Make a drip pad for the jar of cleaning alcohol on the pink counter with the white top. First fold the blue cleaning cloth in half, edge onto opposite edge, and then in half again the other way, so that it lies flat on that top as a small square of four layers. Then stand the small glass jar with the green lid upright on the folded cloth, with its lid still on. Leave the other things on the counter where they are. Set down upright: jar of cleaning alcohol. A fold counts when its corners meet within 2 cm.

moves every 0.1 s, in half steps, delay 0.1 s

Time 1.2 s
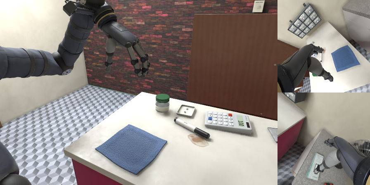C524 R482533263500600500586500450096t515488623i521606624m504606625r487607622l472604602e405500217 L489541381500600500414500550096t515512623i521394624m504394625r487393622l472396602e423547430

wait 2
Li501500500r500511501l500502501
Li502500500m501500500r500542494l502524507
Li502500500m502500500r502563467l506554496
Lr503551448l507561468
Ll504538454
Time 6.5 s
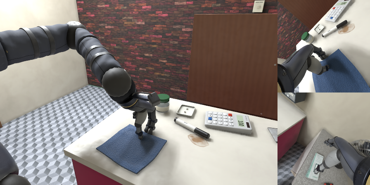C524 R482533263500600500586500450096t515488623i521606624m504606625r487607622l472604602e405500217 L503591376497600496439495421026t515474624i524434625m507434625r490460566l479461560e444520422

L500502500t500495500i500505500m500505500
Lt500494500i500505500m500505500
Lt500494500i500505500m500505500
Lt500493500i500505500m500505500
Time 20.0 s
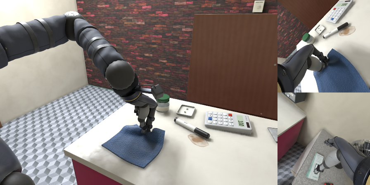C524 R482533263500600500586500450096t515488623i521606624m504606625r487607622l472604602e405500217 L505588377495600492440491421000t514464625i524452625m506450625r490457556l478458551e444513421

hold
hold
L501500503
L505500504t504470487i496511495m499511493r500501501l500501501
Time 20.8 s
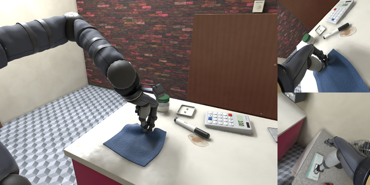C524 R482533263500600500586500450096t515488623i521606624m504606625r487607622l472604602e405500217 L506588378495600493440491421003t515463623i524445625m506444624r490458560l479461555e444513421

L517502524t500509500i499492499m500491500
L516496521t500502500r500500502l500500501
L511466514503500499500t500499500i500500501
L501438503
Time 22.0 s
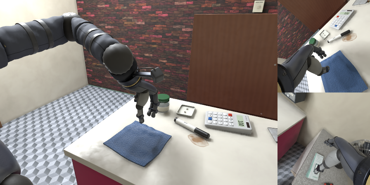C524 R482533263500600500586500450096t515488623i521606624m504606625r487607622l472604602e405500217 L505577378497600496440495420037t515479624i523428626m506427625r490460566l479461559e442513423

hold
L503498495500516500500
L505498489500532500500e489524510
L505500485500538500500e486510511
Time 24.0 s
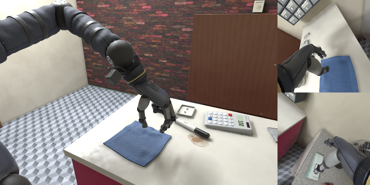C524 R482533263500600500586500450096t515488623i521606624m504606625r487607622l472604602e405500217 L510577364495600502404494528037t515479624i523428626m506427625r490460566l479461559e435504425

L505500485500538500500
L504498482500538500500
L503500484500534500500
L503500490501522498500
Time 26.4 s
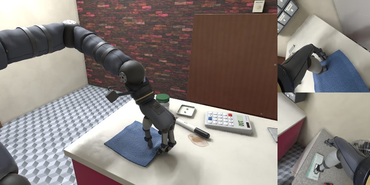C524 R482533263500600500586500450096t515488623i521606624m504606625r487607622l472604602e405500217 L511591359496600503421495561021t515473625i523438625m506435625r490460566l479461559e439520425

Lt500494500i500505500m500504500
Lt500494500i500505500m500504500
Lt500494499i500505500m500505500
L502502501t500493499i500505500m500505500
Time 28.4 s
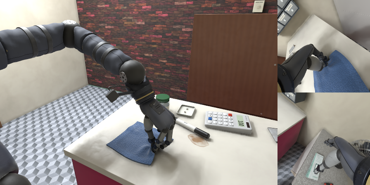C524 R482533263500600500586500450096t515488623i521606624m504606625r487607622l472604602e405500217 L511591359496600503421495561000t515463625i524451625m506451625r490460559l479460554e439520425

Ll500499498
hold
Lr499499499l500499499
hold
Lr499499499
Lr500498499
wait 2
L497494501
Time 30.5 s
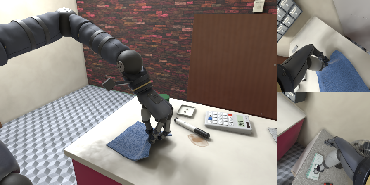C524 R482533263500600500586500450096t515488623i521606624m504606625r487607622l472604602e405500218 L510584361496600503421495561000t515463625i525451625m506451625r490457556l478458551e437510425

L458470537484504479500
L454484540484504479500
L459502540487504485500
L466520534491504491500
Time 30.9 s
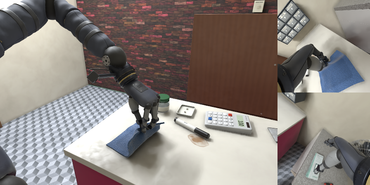C524 R481533262500600500586500450096t515488623i521606624m504606625r487607622l472604602e405500218 L502579367510599492424513563000t515463625i525451625m506451625r490457556l478458551e424495428

L473530525
L479530516503502504500
L488518507
hold
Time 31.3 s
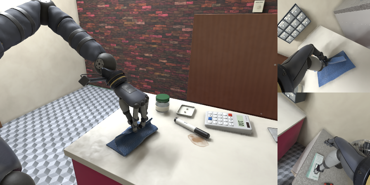C524 R482533263500600500586500450096t515488623i521606624m504606625r487607622l472604602e405500218 L496584373514598488425518564000t515463625i525451625m506451625r490457556l478458551e416500432

hold
hold
hold
L495500506500496500500
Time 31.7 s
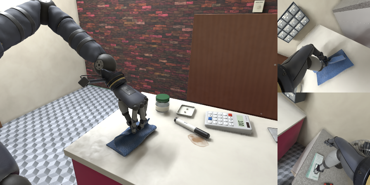C524 R482533263500600500586500450096t515488623i521606624m504606625r487607622l472604602e405500217 L496585373513599489425517564000t515463625i525451625m506451625r490457556l478458551e416500432

L491500509500494500500
L493498505
L495500502500498500500
hold
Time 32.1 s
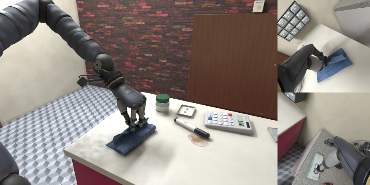C524 R482533263500600500586500450096t515488623i521606624m504606625r487607622l472604602e405500217 L495585375513599489424517562000t515463625i525451625m506451625r490457556l478458551e415498432

hold
hold
L497496501
L494494504
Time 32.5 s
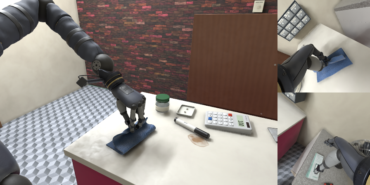C524 R482533263500600500586500450096t515488623i521606624m504606625r487607622l472604602e405500217 L494585375513599489423517562000t515463625i525451625m506451625r490457556l478458551e415497431

L490498506
L490504506
hold
hold
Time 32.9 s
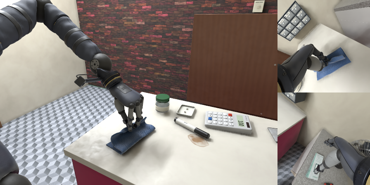C524 R482533263500600500586500450096t515488623i521606624m504606625r487607622l472604602e405500218 L492585376513599489423517562000t515463625i525451625m506451625r490457556l478458551e413498432

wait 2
L496500503t504466483i494515493m499512492r500500501
L494500504t502486494i499497500m500497498r500501502l501502502
L494498504t500510499i500482500m500480500r500501505l500501504
L493498505t499520500i500478501m500476501r500502505l500502505
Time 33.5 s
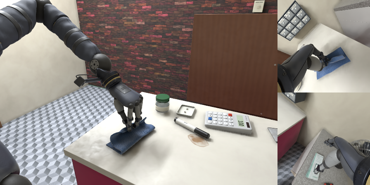C524 R482533263500600500586500450096t515488623i521606624m504606625r487607622l472604602e405500217 L492585376513599489423517562000t516462624i526450626m507449625r490457557l478459551e412498432

L493500505t499525501i498477499m500477501r500501504l500501504
L491500505t499514500i498487499m500489500l500500502
L488500507t500504500i499495499m500497500r500500502l501500502
L484500510m500501500r500500502
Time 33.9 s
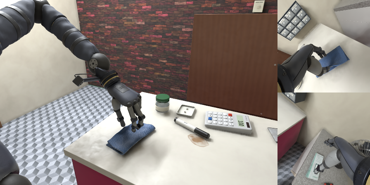C524 R482533263500600500586500450096t515488623i521606624m504606625r487607622l472604602e405500217 L490585377513599489423517562044t515483624i524425625m506423625r490459562l478461557e410498433

L479498516r500500502l500500502
L474496521i500501500m500501500r500500502l500500502
L471492524
L472486522503506499500r500501501
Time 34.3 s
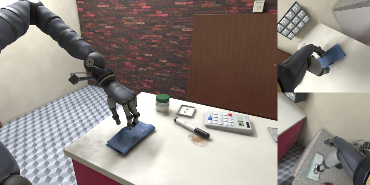C524 R482533263500600500586500450096t515488623i521606624m504606625r487607622l472604602e405500217 L486584381513599489423517562043t515482624i524424625m506424625r490459564l478461559e403500435

L480482515504518500500r500501501
L489480508506530501500
L496480503505536503500
L500478500505538503500
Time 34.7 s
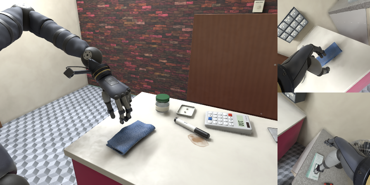C524 R481533263500600500586500450096t515488623i521606624m504606625r487607622l472604602e405500217 L481581384512599490432516571043t515482624i524425625m506424625r490460566l478461560e394506437

L500478496506538501500
L500482491506538501500
L500488487506538501500
L501492485506538501500
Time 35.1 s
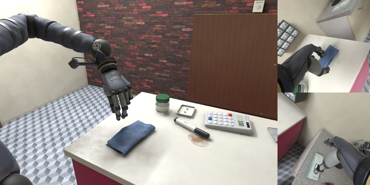C524 R482533263500600500586500450096t515488623i521606624m504606625r487607622l472604602e405500217 L481577384509599492455511589043t515482624i524425625m506424625r490460566l478461560e398512438

L501496480506536501500
L501500476506536501500
L501502474508536502500
L502502472508538502500
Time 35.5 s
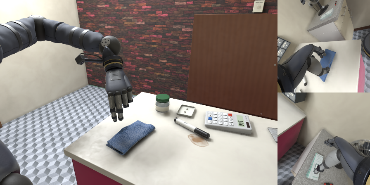C524 R482533263500600500586500450096t515488623i521606624m504606625r487607622l472604602e405500217 L481576380506600494482507598043t515482624i524425625m506424625r490460566l478461560e406515437

L502502472506538501500
L501500474506536501500
L501500474506536501500
L501502474506538501500
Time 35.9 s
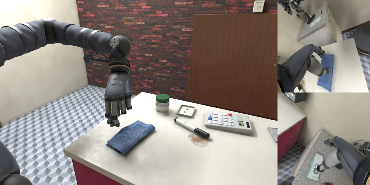C524 R482533263500600500586500450096t515488623i521606624m504606625r487607622l472604602e405500217 L482576374505600498510501599043t515482624i524425625m506424625r490460566l478461560e417517435

L501502474506538501500
L501502474506536501500
L502500472506536501500
L500500473506536501500
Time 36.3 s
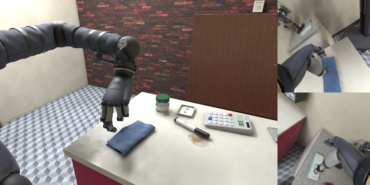C524 R482533263500600500586500450096t515488623i521606624m504606625r487607622l472604602e405500217 L482576368504600502538497592043t515482624i524425625m506424625r490460566l478461560e428520432

L500502473506538501500
L501502476506534501500
L501500485504520500500
hold
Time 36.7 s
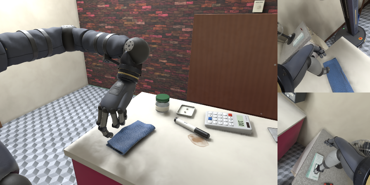C524 R482533263500600500586500450096t515488623i521606624m504606625r487607622l472604602e405500217 L482577363504600505562493578043t515482624i524425625m506424625r490460566l478461560e438524426

hold
L498500499500500500500
L500504500
L501526498500496500500
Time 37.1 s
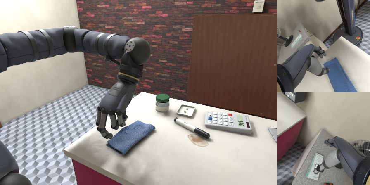C524 R481533263500600500586500450096t515488623i521606624m504606625r487607622l472604602e405500217 L482577362505600506564492576043t515482624i524425625m506424625r490460566l478461560e439524426

L500548496500494500500
L500552496500494500500
L501546498
L500538500500498500500
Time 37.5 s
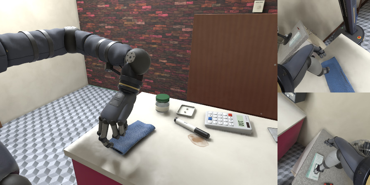C524 R482533263500600500586500450096t515488623i521606624m504606625r487607622l472604602e405500217 L482585361505600506561492579043t515482624i524425625m506424625r490460566l478461560e439525425

L498530499
L500516500
hold
L500502500t500499500
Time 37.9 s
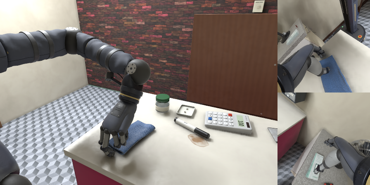C524 R482533263500600500586500450096t515488623i521606624m504606625r487607622l472604602e405500217 L482591361504600506561492579043t515482624i524425625m506425625r490460566l478461560e440525425

hold
Lt500496500i500504500m500504500
Lt500495500m500505500
L502504501500500500500i500504500
L501504503t500495500i500504500m500505500
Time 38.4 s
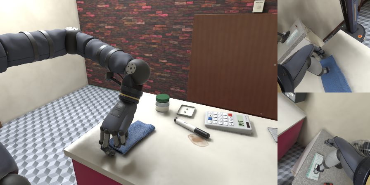C524 R482533263500600500586500450096t515488623i521606624m504606625r487607622l472604602e405500217 L482591361505600506561492579039t515481624i524428625m506428625r490460566l478461560e440525425

L501504503503500499500t500495500i500504500m500505500
Lt500495500i500504500m500505500
L502504501503500499500t500494500i500504500m500505500
L501506503t500494500i500505500m500505500
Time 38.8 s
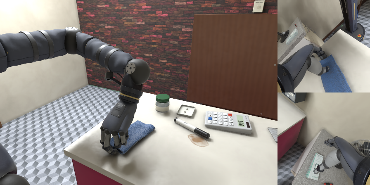C524 R481533263500600500586500450096t515488623i521606624m504606625r487607622l472604602e405500217 L483591362506600508560491579031t515479625i524432625m506433625r490460566l478461560e440525425

L501506503503500499500t500493499i500505500m500505500
L501506503504500497500t500493499i500505500m500505500
L501506503504500495500t500493499i500505500m500505500
L503508504504500495500i500505500m500505500
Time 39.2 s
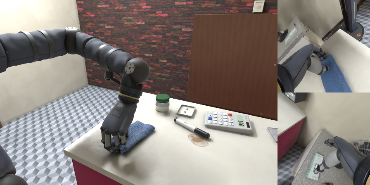C524 R481533263500600500586500450096t515488623i521606624m504606625r487607622l472604602e405500217 L483591362507599510560488579022t515474625i524436625m506439625r490460566l478461560e440525425

L503508504506500496500t500495500i500506500m500505500
L505508504506500496500t500495500i500506500m500505500
L505510504506500496500t500495500i500506500m500505500
L503510504506500496500t500494500i500506500m500506500
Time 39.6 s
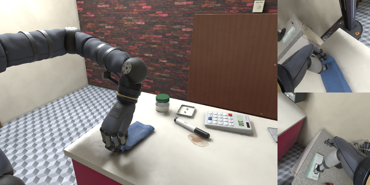C524 R481533262500600500586500450096t515488623i521606624m504606625r487607622l472604602e405500217 L483591362510599513560483578012t515470625i524442626m506445626r490460566l478461560e440525425

L502510505506502496500t500493499i499506499m500506499
L504510506t500497499i499506499m500507499
Li500506499
Li500506499m500502499
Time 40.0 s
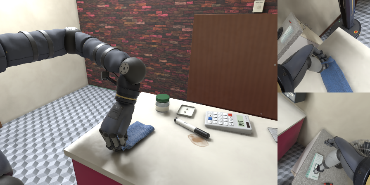C524 R481533262500600500586500450096t515488623i521606624m504606625r487607622l472604602e405500217 L483591362512598516560480577007t515470625i524447626m507448627r490460566l478461560e440525425

Lt501487497i499504498m499505497
Lt503473492i496509496m498511494r500500498l501500498
L504496506496498503500t505461484i495514493m497518490r500500497
L506470510486498511500t506459481i495516492m498519488l501500497
